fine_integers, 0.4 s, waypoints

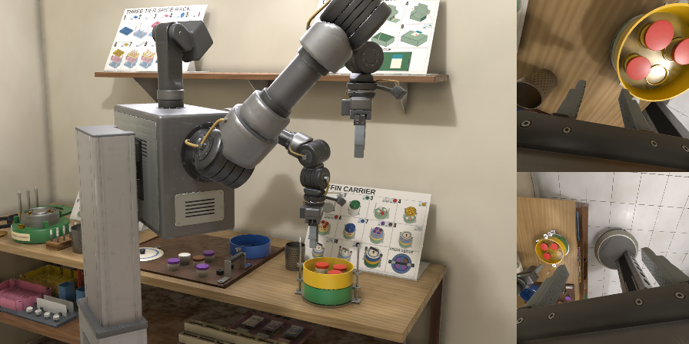R 414 -263 515, 0 0 -100, -64 -77 0, 110. L 573 149 150, 0 0 -100, -65 -76 0, 51. Camera -431 -1314 715, 47 86 -19, 88 -48 0
41422,-26260,51512,-29487,10740,48,11000,57265,14867,14978,29477,-10817,6,5094

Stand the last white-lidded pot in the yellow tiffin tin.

41369,-26359,51506,-29485,10745,38,11000,50348,25603,13529,27317,-15583,-55,5094
